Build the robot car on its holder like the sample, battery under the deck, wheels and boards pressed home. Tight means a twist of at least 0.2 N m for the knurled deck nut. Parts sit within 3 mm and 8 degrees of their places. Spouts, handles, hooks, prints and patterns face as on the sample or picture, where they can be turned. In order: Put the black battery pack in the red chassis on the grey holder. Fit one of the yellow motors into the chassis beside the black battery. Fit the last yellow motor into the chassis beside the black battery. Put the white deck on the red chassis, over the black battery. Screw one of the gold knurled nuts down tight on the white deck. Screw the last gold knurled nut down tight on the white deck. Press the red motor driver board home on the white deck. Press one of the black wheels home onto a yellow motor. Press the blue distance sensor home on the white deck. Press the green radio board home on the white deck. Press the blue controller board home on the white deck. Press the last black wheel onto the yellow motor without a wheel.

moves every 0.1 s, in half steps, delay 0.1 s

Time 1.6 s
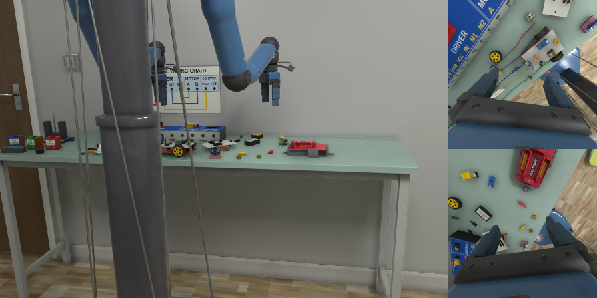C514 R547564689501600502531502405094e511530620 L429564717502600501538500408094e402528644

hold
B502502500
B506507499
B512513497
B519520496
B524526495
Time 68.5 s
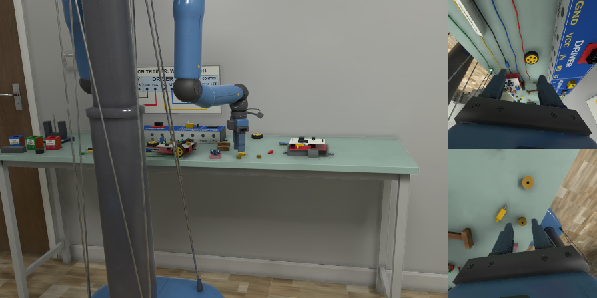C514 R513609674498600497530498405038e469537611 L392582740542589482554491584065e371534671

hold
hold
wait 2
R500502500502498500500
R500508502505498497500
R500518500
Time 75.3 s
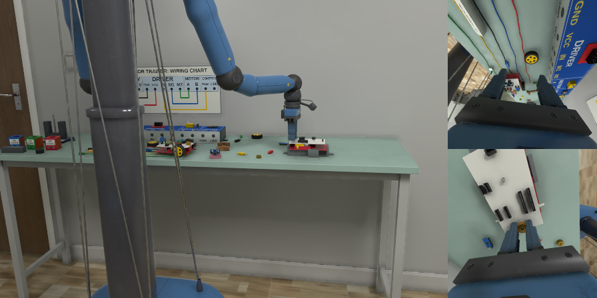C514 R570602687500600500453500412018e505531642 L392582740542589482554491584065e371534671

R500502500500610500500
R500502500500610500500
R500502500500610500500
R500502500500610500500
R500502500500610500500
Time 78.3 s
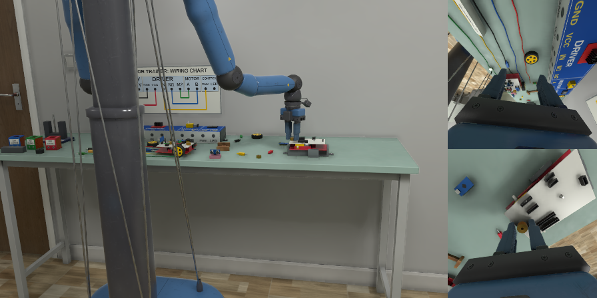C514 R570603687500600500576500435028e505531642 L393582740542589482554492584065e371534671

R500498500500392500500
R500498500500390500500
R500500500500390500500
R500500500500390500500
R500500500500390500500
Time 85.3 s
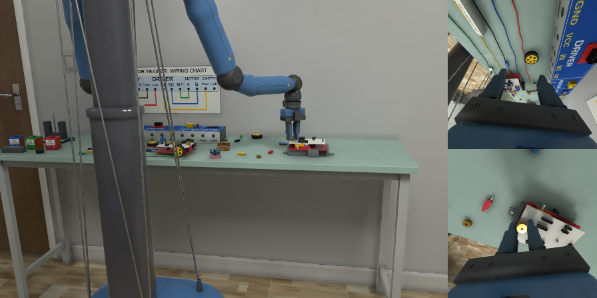C514 R570603687500600500588500548023e505531642 L393582740542589482554492584065e371534671

R500500500500390500500
R500498500500390500500
R500498498500390500500
R498500498500390500500
R498500500500390502500
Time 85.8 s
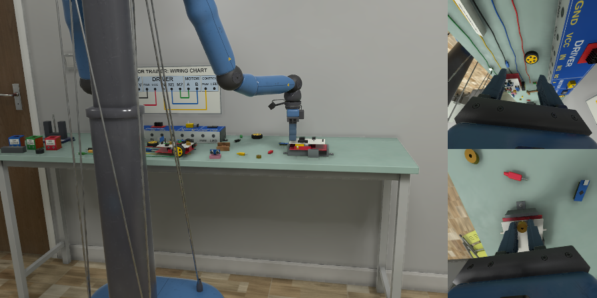C514 R570603687500600500502500600023e505531642 L393582740542589482554491584065e371534671

R500500500500390500500
R502500500500390500500
R500500500500390500500
R500498500500390500500
R500498500500390500500
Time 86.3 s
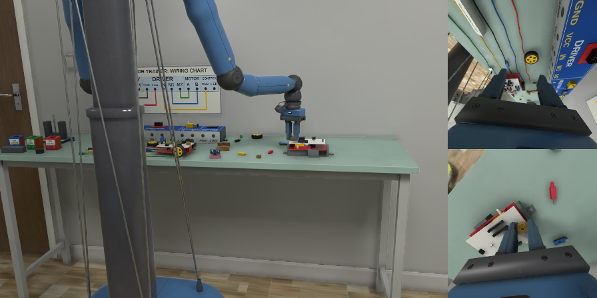C514 R570603687500600500415500552023e505531642 L393582740542589482554491584065e371534671

R500500500500390500500
R500500498500390500500
R500500498500390500500
R500498500500390500500
R500498500500390500500
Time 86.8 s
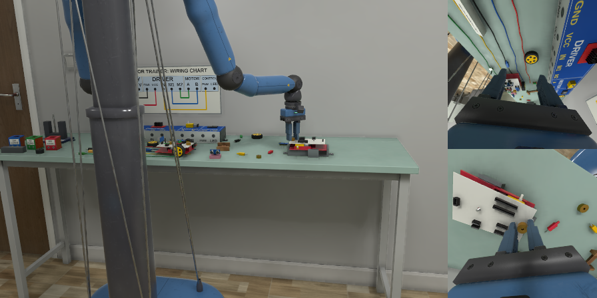C514 R570603687500600500412500453023e505531642 L393582740542589482554491584065e371534671

R500500500500390500500
R500500500500390500500
R500500500502390500500
R500498500502390500500
R500500500500396500489
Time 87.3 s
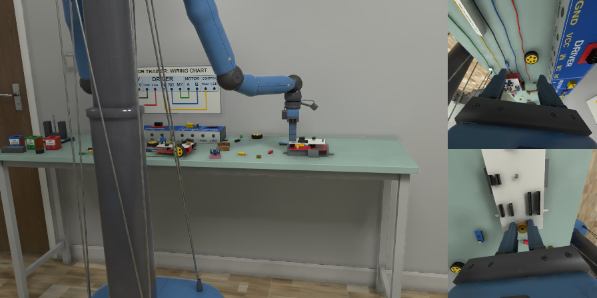C514 R570603687500600500496500400023e505531642 L393582740542589482554492584065e371534671

R500500500500432500500
R500500500500480500500
R500498498500540500500
R500498498500586500500
R500498500500606500500
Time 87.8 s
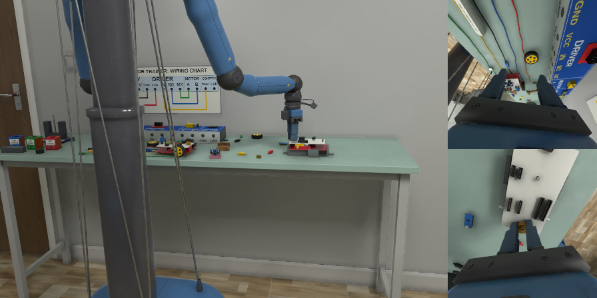C514 R570603687500600500504500400019e505531642 L393582740542589482554492584065e371534671

R500498500500610500493
R500498500500612500500
R500498500500612500500
R500498500500610500500
R500498500500610500500
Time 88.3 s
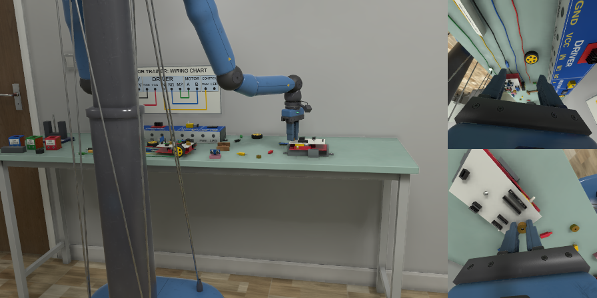C514 R570603687500600500422500438019e505531642 L393582740542589482554491584065e371534671

R500498500500610500500
R500498500500610500500
R500498500500610500500
R500498500500610500500
R500498500500610500500
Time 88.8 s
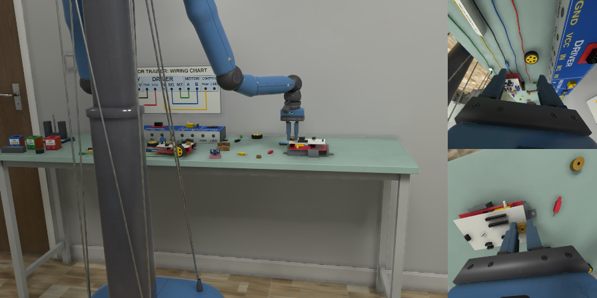C514 R570603687500600500407500536019e505531642 L393582740542589482554491584065e371534671

R500498500500610500500
R502500500500610500500
R502500500500610500500
R502498500500612500500
R502498500500612500500
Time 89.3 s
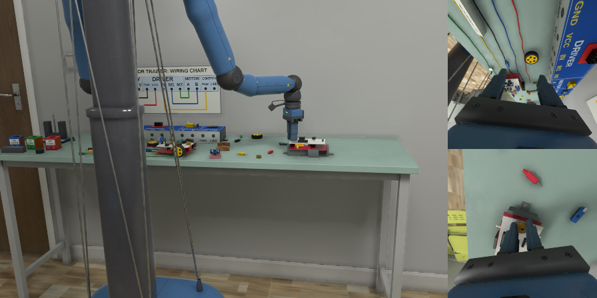C514 R570603687500600500495500600019e505531642 L392582740542589482554491584065e371534671

R502500500500610500500
R502500500500610500500
R502500500500610500500
R502500498500610500500
R502498498500610500500
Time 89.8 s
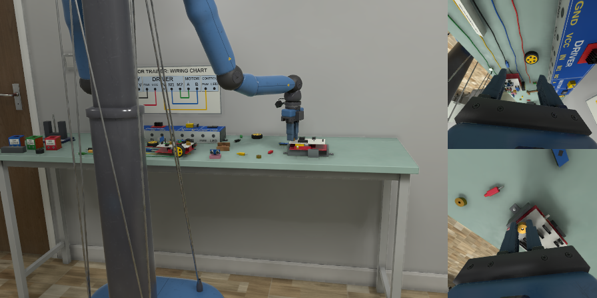C514 R570603687500600500577501563019e506531642 L392582740542589482554491584065e371534671

R500498500500610500500
R500498500500610498500
R500500500500610498500
R500498500500610500500
R500498500500602500500
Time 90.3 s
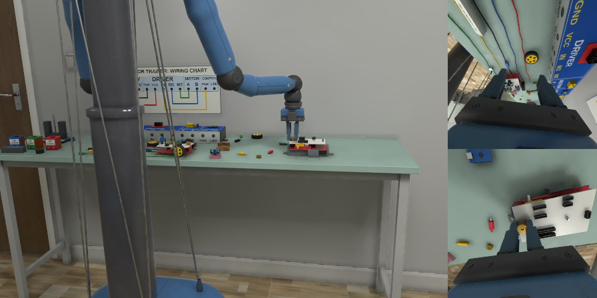C514 R570603687500600500594500465019e505531642 L393582740542589482554492584065e371534671

R500498500500564500500
hold
R500498500500504500500
hold
hold
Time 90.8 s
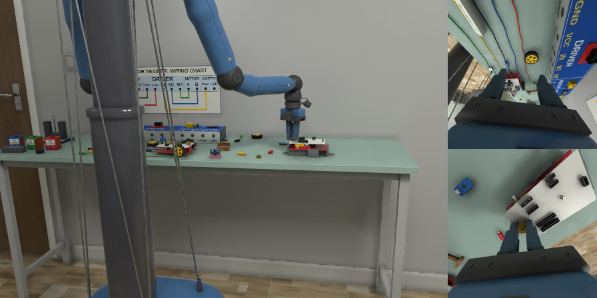C514 R570603687500600500573500432019e505531642 L393582740542589482554492584065e371534671

R500498498500502500510
R500498498500498500504
R500498500500458500500
R500498500500414500500
R498500500500394500500
R498500500500390500500
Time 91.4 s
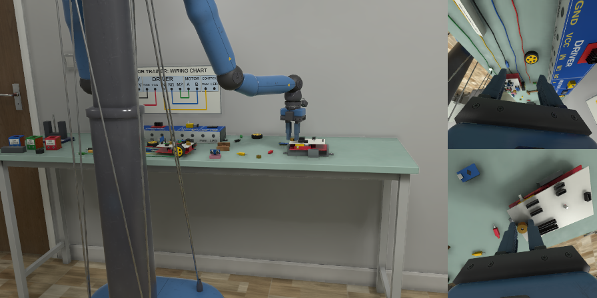C514 R570603687500600500591500458023e506531642 L393582740542589482554491584065e371534671

R500500498500390500500
R500500498502390500500
R500500500502390500500
R500500500500390500500
R500500500500390500500
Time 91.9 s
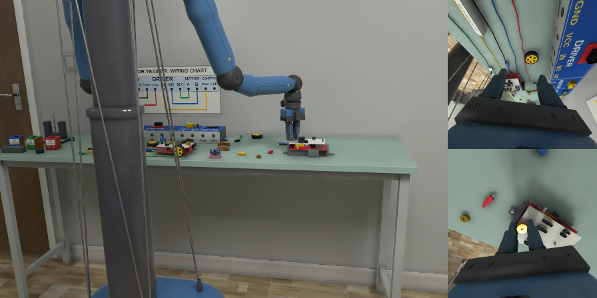C514 R570603687500600500582500557023e505531642 L393582740542589482554492584065e371534671

R500500500500390500500
R500498500500390500500
R500498500500390500500
R500500500500390500500
R500500498500390500500
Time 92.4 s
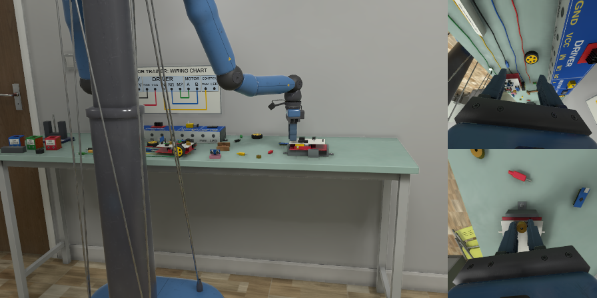C514 R570603687500600500492500600023e505531642 L393582740542589482554492584065e371534671

R500498500500390500500
R500498500500390500500
R500500500500390500500
R500500500500390500500
R500500500500390500500
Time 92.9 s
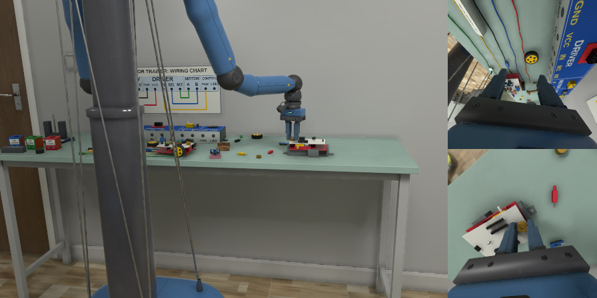C514 R570603687500600500410500543023e505531642 L393582740542589482554491584065e371534671

R500500500500390500500
R500498500502390500500
R500498500502390500500
R500500498500390500500
R500500498500388500500
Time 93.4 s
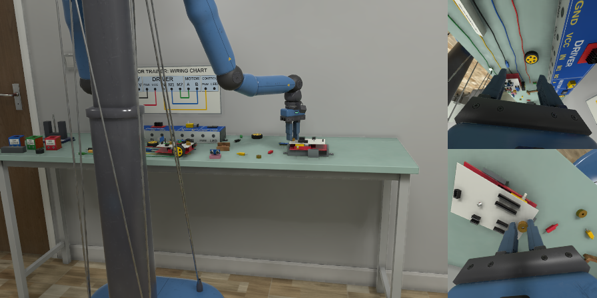C514 R570603687500600500423500436023e505531642 L393582740542589482554491584065e371534671

R500500500500388500500
R500500500500390498500
R500498500500392498500
R500498500500398500489
R498500500500432502500
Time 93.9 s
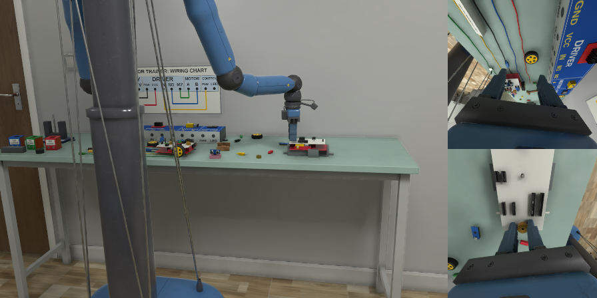C514 R570603687500600500506500400023e505531642 L393582740542589482554492584065e371534671

R500500498500480500500
R500500498500540500500
R500500500500586500500
R500500500500606500500
R500500500500610500500
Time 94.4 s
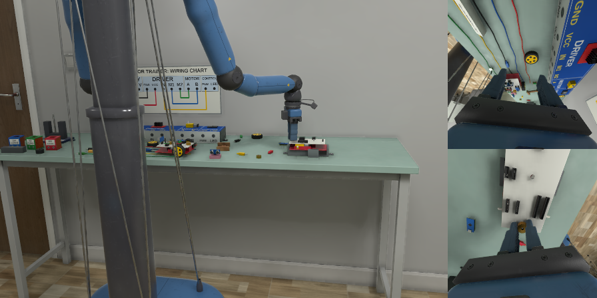C514 R570603687500600500504500400018e505531642 L393582740542589482554491584065e371534671

R500500500500610500500
R500500500500610500500
R500500500500610500500
R500500500500610500500
R500500500500610500500
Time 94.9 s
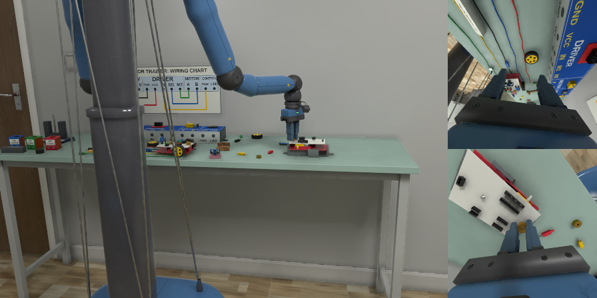C514 R570603687500600500416500446018e505531642 L393582740542589482554491584065e371534671

R500500500500610500500
R500500500500612500500
R500500500500612500500
R500500500500610500500
R500500500500610500500
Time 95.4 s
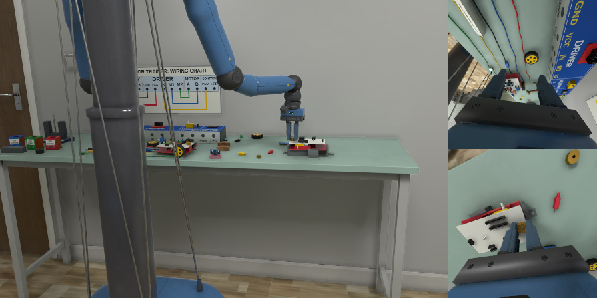C514 R570603687500600500411500546018e505531642 L393582740542589482554491584065e371534671

R500500500500610500500
R502500500500610500500
R502500500500610500500
R502500500500610500500
R502500500500610500500
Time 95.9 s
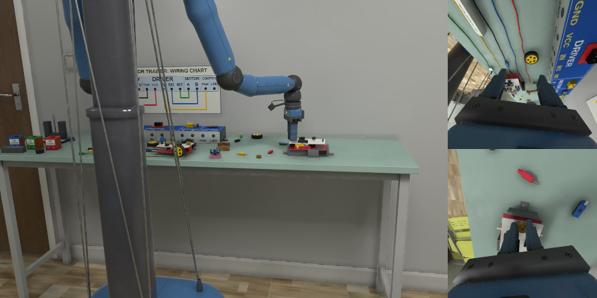C514 R570603687500600500494500600018e505531642 L392582740542589482554491584065e371534671

R502500500500612500500
R502500500500610500500
R500500500500610500500
R500500500500610500500
R500500500500612500500
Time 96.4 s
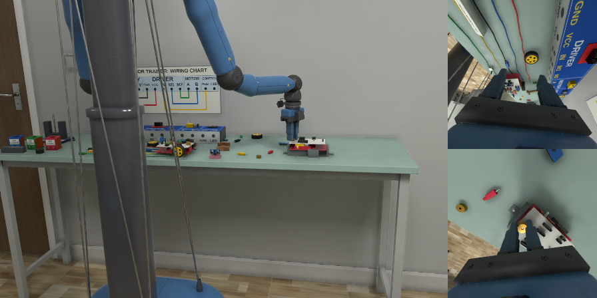C514 R570603687500600500583500555018e505531642 L393582740542589482554491584065e371534671

R500500498500612500500
R500500498500612500500
R500500500500612500500
R500500500500606500500
R502498500500566500492
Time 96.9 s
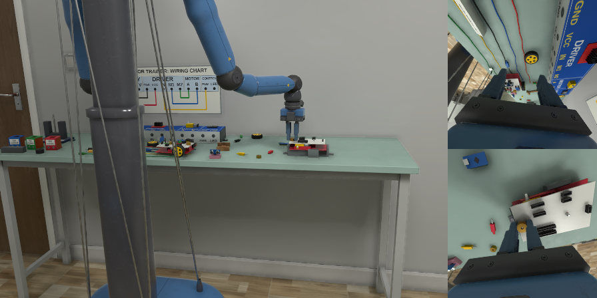C514 R570603687500600500590500457020e505531642 L393582740542589482554491584065e371534671

R502498500500524500504
hold
hold
hold
hold
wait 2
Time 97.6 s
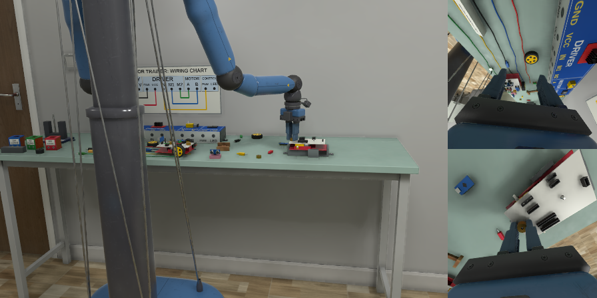C514 R570603687500600500574500433019e505531642 L393582740542589482554491584065e371534671

R502498500500502500510
R502500500500500500505
hold
hold
hold
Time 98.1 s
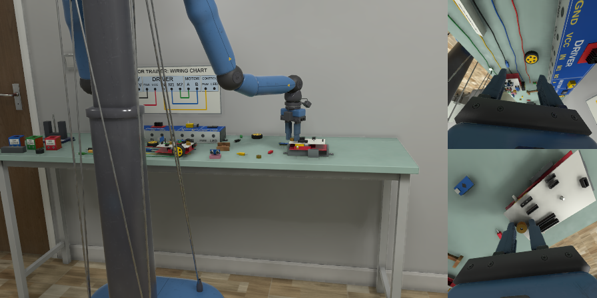C514 R570603687500600500574500433029e505531642 L393582740542589482554491584065e371534671

hold
hold
hold
R500488500
R498478498500500500514
R491478496500494500500
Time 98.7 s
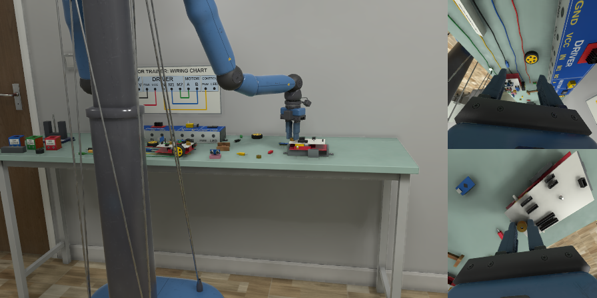C514 R570600687500600500574500433024e505531641 L393582740542589482554492584065e371534671

R484484493500486500500
R474490491500478500500
R465496487500472500500
R460502484500466500500
R460504484500464500500
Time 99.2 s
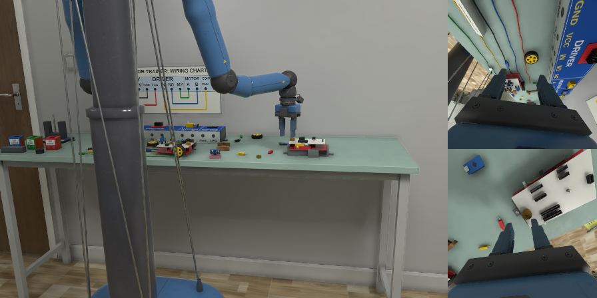C514 R563598685500600500585500448038e500534638 L393582740542589482554492584065e371534671

R458506484500464500500
R458508484500466500500
R458510484500466500500
R458512484500464500500
R458514484500464500500
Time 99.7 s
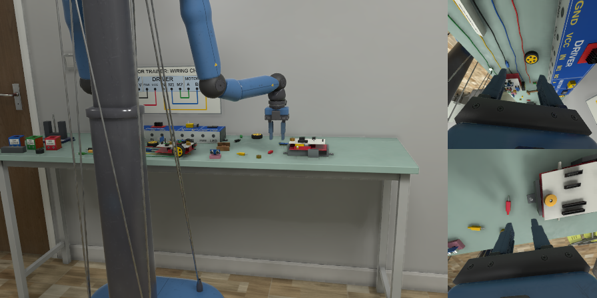C514 R551601680500600500599500483038e488537630 L393582740542589482554492584065e371534671

R460514484500466500500
R460514484500466500500
R458516484500466500500
R460518486500466500500
R465520487500468500500
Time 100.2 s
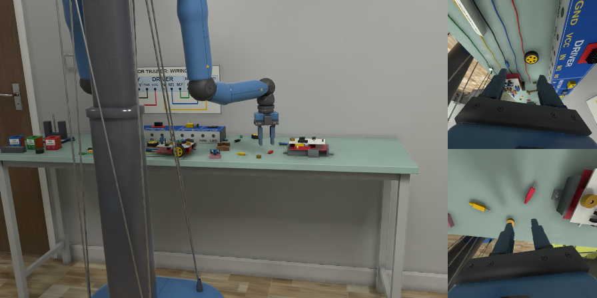C514 R539605676500600500599499516038e479538624 L393582740542589482554491584065e371534671

R469520488500474502500
R476518491500480502500
R484518493500486500500
R491514496500486500500
R496508499500454500500
